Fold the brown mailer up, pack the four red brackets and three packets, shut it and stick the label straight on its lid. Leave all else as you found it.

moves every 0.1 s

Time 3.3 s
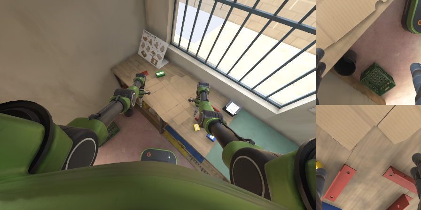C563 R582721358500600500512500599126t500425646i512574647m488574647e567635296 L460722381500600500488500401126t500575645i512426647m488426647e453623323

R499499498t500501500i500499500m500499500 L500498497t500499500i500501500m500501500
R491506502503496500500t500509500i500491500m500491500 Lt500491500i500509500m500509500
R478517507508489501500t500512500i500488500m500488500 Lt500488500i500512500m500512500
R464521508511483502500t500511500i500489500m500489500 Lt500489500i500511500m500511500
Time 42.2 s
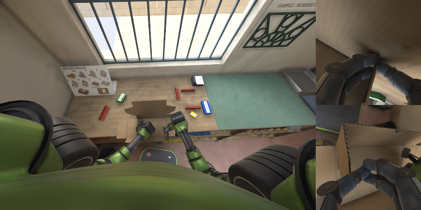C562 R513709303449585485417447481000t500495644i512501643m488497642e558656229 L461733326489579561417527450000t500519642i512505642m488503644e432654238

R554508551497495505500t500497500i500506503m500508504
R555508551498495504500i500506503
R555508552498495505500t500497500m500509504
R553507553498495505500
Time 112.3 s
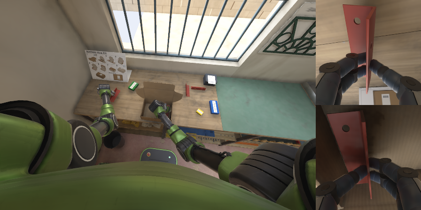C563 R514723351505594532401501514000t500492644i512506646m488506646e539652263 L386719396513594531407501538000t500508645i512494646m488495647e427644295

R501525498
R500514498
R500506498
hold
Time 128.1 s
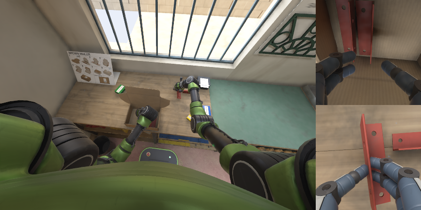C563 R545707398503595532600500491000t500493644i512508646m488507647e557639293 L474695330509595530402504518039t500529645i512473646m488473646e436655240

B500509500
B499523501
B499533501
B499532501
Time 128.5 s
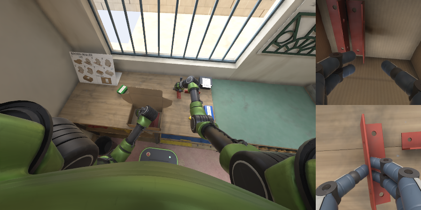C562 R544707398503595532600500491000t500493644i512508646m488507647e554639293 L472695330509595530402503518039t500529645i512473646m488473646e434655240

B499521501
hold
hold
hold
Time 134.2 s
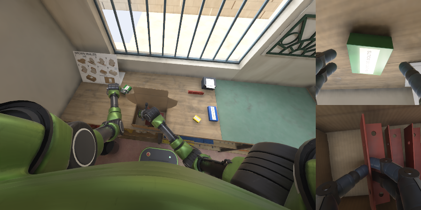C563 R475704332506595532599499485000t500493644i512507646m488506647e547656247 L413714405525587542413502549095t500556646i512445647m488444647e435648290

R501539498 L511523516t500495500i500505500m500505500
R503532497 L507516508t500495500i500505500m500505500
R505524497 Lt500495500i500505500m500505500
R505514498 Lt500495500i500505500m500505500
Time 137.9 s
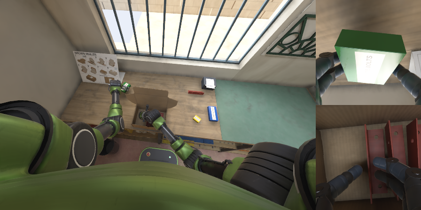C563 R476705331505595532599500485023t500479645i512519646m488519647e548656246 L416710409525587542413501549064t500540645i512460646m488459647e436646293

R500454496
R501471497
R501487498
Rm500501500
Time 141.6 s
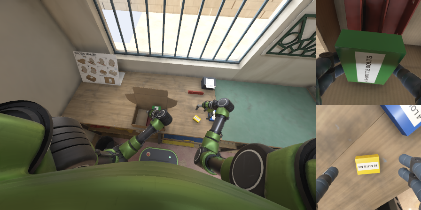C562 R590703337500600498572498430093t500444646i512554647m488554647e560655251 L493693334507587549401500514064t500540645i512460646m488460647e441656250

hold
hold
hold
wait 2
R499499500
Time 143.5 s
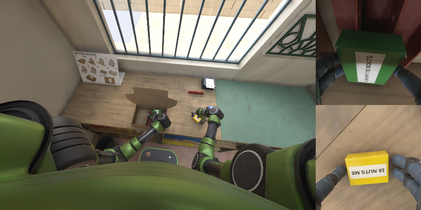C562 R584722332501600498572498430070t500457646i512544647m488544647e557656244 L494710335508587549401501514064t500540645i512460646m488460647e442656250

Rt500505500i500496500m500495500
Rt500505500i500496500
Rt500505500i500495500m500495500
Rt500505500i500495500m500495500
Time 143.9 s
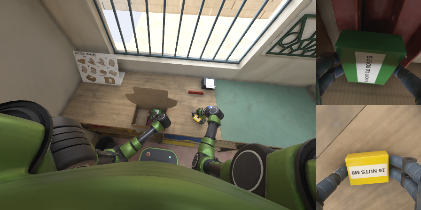C562 R584722332501600498572498430061t500462646i512540647m488540647e557656244 L494710335508587548401501514064t500540645i512460646m488460647e442656250

Rt500505500i500495500m500495500
Rt500505500i500495500m500495500
Rt500500499i500495500m500499500
Rt500506499i500496499m500496499
Rt500517496i500488498m500488498
Rt500527492i500481495m500480495
Rt500528491i500479495m500478495
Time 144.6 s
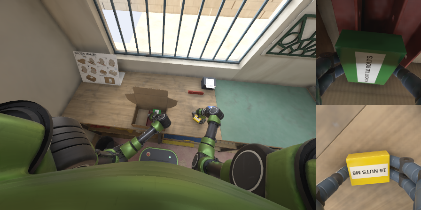C562 R584722332501600498572498430053t500466645i512536647m488536647e557656244 L494710335508587548401501514064t500540645i512460646m488460647e442656250

Ri500477495m500477495
hold
hold
L499499499
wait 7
R499483500 Lt500481497i500518498m500517498
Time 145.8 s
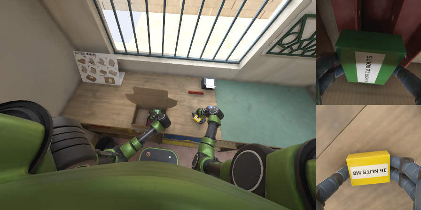C562 R584722332501600498572498430052t500467645i512536647m488536647e557656244 L494710335508587548401501514064t500540645i512460646m488460647e442656250

R497468500 L499497499t500494500i500505500m500505500
R486460498500498499500 L499484498t500501500i500499500m500499500
R472462495499495499500 L497469495t500502500i500498500m500498500
R455468492499493499500 L488461484501500499500t500503500i500497500m500497500
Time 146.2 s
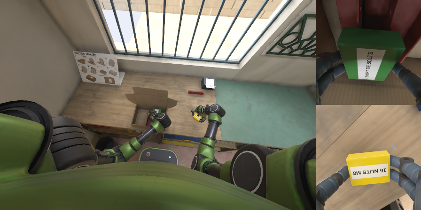C562 R578709331502600498574498433052t500467645i512536647m488536647e555656242 L494704334508587548401501514068t500543645i512457647m488458647e441656249

R443474490499491499500 L474464470501500498500t500504500i500496500m500496500
R436478488499491499500 L460474458501500498500t500506500i500495500m500495500
R434480488500491499500 L451484452501500498500
R434480488500491499500 L446492449
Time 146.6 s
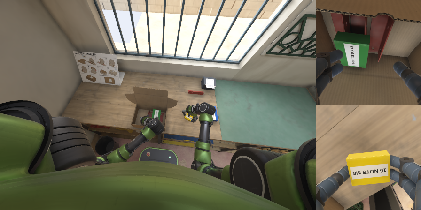C562 R557702328504600498580495441052t500467645i512536647m488536647e553656235 L481695321510586550401503514078t500548645i512453647m488453647e428654239

R434481488500491500500 L444497449
R434481488500491501500 L444502450
R434481489500491501500 L443505451500500502500m500499500
R434480493500490501500 L442507452499500503500
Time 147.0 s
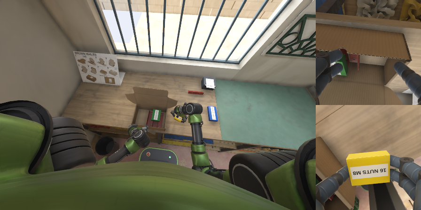C562 R535695324505600498586495450052t500467645i512536647m488536647e555656232 L462696304509586550401503514079t500549645i512453647m488453647e407644225

R434480497500490501500 L444507456
R434481502499490501500 L460505470499500502500
R434481505499491501500 L480502484
R434480509498491500500
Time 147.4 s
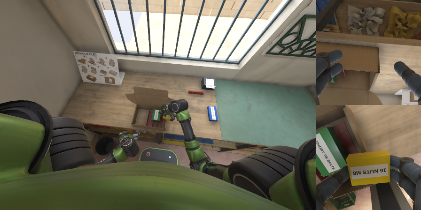C562 R513689325505600498592494460052t500467645i512536647m488536647e555657240 L449698295508587549401501514079t500549645i512453647m488452647e393632217

R438481510498492500500 L500500499
R456486508499494501500
hold
R494497500500499501500
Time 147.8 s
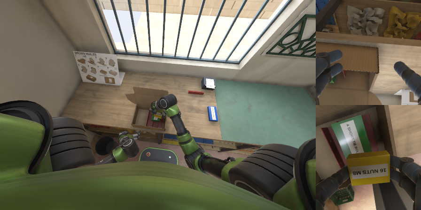C562 R499685327505600497594494466052t500467645i512536647m488536647e549656249 L449698294508587549401501514079t500549645i512453647m488452647e393632217

hold
hold
hold
hold
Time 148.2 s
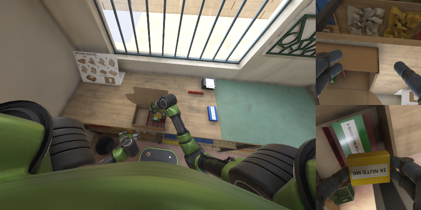C562 R498685327505600497594494466052t500467645i512536647m488536647e549656250 L449698294508587549401501514079t500549645i512453647m488452647e393632217

hold
R501500500
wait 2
R502499499
hold
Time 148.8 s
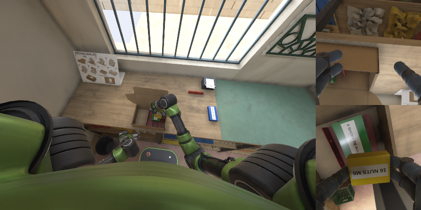C562 R498685327505600497594494466052t500467645i512536647m488536647e549656250 L449698294508587549401501514079t500549645i512453647m488452647e393632217

R501499499
hold
B500497500
B500488500
B500476500
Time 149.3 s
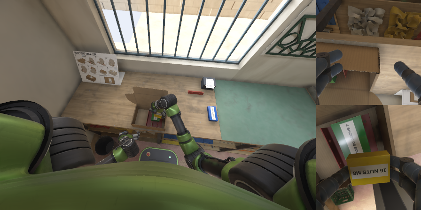C562 R499685327506600497594494466052t500467645i512536647m488536647e551656250 L450698294508587549401501514079t500549645i512453647m488452647e394632217

B501463499
B501453499
B500444499
B500439500
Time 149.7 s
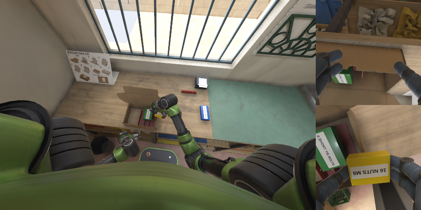C562 R500685327505600497594494466052t500467645i512536647m488536647e554656249 L450698294508587549401501515079t500549645i512453647m488452647e397633217

B501437500
B501438499
B501441499
B501447499
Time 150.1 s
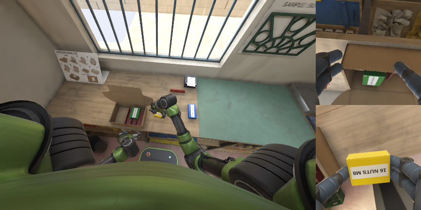C562 R498685327505600497594494466052t500467645i512536647m488536647e548656250 L449698294508587549401501514079t500549645i512453647m488452647e392632217

B500455499
B500466499
B500478500
B500490500
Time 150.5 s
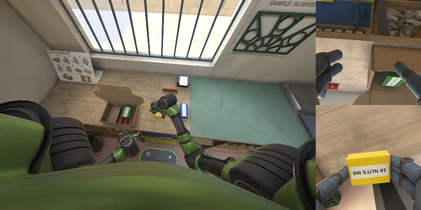C562 R498685327504600497594495466052t500467645i512536647m488536647e548656250 L448697294507587549401500514079t500549645i512453647m488452647e391632217

hold
hold
hold
hold
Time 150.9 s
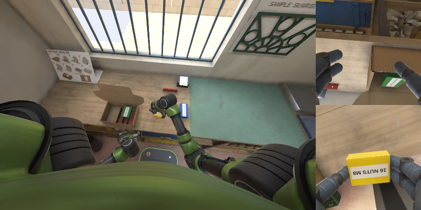C562 R499685327505600497594494466052t500467645i512536647m488536647e550656250 L450698294508587549401501514079t500549645i512453647m488452647e394632217

hold
hold
hold
hold
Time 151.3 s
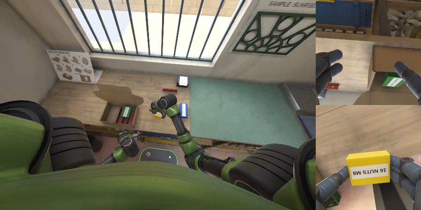C562 R498685327505600497594494466052t500467645i512536647m488536647e549656250 L449698294508587549401501514079t500549645i512453647m488452647e392632217

hold
R500503499e500503500 L500503499e500503500
R501509499e500510500 L501509499e500510500
R502518499e500518500 L501518499e500519500
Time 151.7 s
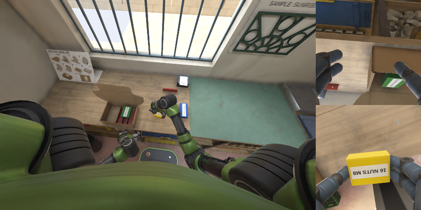C562 R499685327505600497594494466052t500467645i512536647m488536647e549656250 L449698294508587549401501514079t500549645i512453647m488452647e393632217

R501525499e500524499 L501526499e500525500
R501532499e501527498 L501532500e501528501
R500531499e501527499 L501531500e501528501
R501528499e500527500 L501527500e500527500
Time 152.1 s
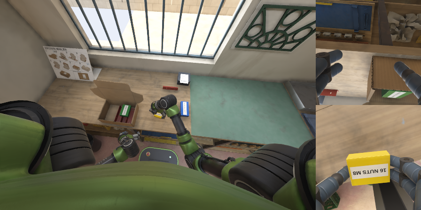C562 R499686327505600497594494466052t500467645i512536647m488536647e549656249 L449700294508587549401501514079t500549645i512453647m488452647e393633217

R501526500e500527500 L501526499e500526500
R501525500e500526500 L501525499e500526500
R500525500e500526500 L500526499e500526500
R500525499t500526493i500477494m500477494e500526500 L500526499e500526500
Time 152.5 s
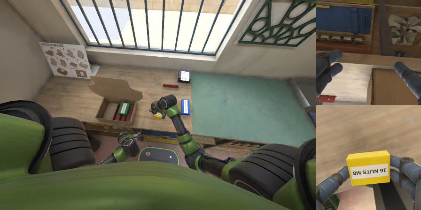C562 R499687327505600497594494466052t500467645i512536647m488536647e549656249 L449700294508587549401501514079t500549645i512453647m488452647e393633217

R500525499e500526500 L500526499e500526500
R501523499e500526500 L501523499e500526500
R501518499e499526502 L501518499e499525499
R501510499
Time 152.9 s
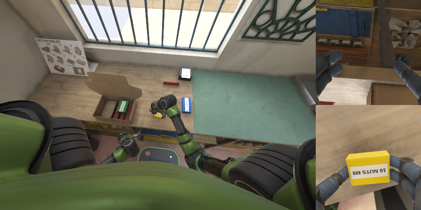C562 R499686327505600497594494466052t500467645i512535646m488535646e549656249 L449699294508587549401501514079t500549645i512453647m488452647e393632217

hold
hold
hold
R482489499499497497500
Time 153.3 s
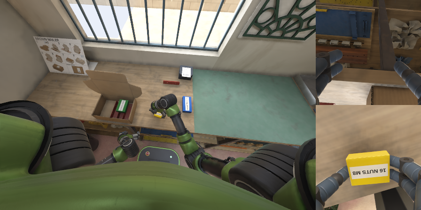C562 R499685327505600497594494466052t500467645i512535646m488535646e549656250 L449698294508587549401501514079t500549645i512453647m488452647e393632217

R463477500497495494500
R448467500497493492500
R444465499496493491500
R443465498497493492500
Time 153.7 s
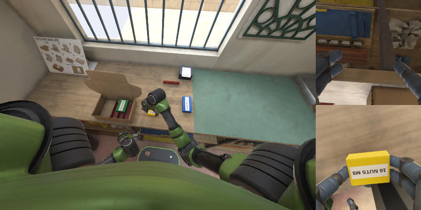C562 R484676327514599494595485473052t500467645i512535646m488535646e539653261 L449698294508587549401501514079t500549645i512453647m488452647e393632217

R443467498497494493500
R443471498498495496500 L501500499
R441476499498495498500
R439484500499496501500
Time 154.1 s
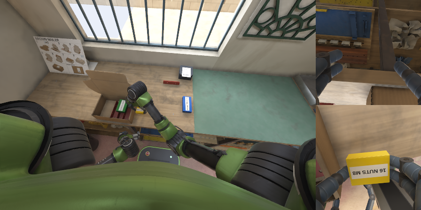C562 R464666327521597492596478480052t500467645i512535646m488535646e524645271 L449698294508587549401501514079t500549645i512453647m488452647e393632217

R437492500500496504500
R437500498502497508500
R437504495503497511500
R439505490504498514500
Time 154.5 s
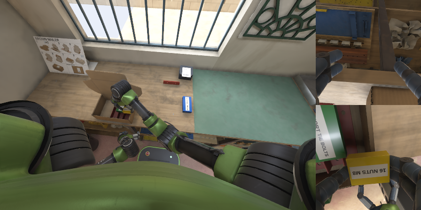C562 R445665327517598493597482484052t500466645i512535646m488535646e513638275 L449698294508587549401501514079t500549645i512453647m488452647e393632217

R443504487504498516500
R460502489504498513500
hold
hold
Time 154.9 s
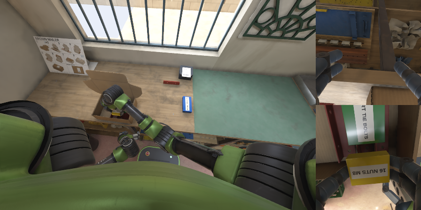C562 R427666323502600498599497486052t500466645i512535646m488535646e509637273 L450698294508587549401501514079t500549645i512453647m488452647e393632217

R500500499
hold
hold
R501513501
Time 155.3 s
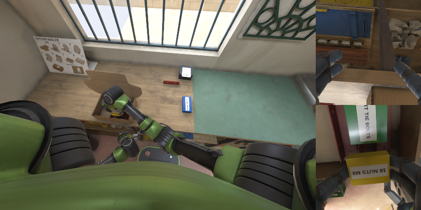C562 R426666323501600498599499486052t500466645i512535646m488535646e509637273 L449698294508587549401501514079t500549645i512453647m488452647e393632217

R501526502
R502535502500501500500
R502534501
R501528499
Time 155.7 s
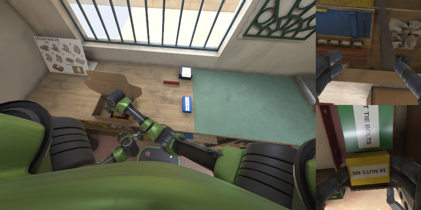C562 R426676324501600498599499486052t500466645i512535646m488535646e511639272 L449698294508587549401501514079t500549645i512453647m488452647e393632217

R501521499
R501512499
R501505499
hold
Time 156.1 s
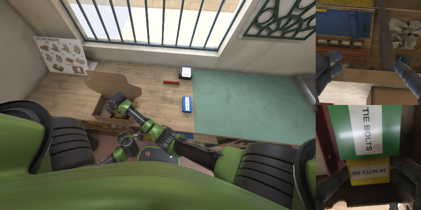C562 R426682324501600498599499485052t500466645i512535646m488535646e512640271 L449698294508587549401501514079t500549645i512453647m488452647e393632217

hold
R501501499t500514497i500489498m500489498
Rt500501500i500500501m500500501
Rt500499500i500501500m500501500
Rt500497500i500502500m500502500
Rt500497500i500503500m500503500
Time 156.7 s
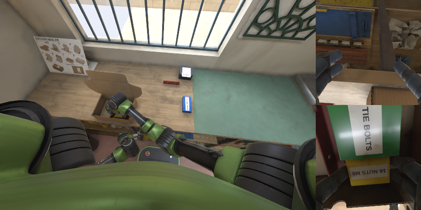C562 R426682324501600498599499486057t500463645i512537647m488538647e512640271 L449698294508587549401501514079t500549645i512453647m488452647e393632217

Rt500493500i500506500m500506500
Ri500504500m500504500
hold
hold
hold
